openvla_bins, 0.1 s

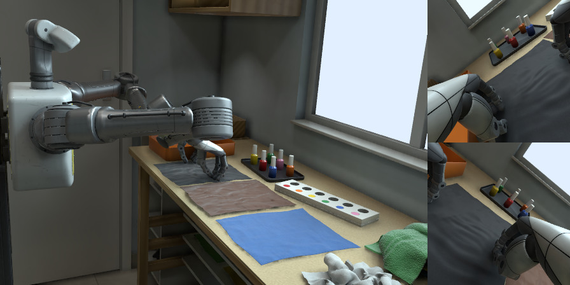R -12 115 1563, -3 97 26, 91 -8 41, 0, tips 20 55 126, 24 62 132, 6 63 131, -11 69 131. L -91 65 1729, -3 97 26, -91 8 -40, 18, tips 16 -35 133, 24 -69 135, 6 -72 135, -11 -71 131. Base. Camera 517, 5 -97 -25

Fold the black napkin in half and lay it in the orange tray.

128 127 128 128 128 128 57 128 128 128 128 128 128 128 128 128 128 128 128 128 127 128 128 128 128 55 128 131 128 128 127 128 128 127 128 128 128 128 128 128 128
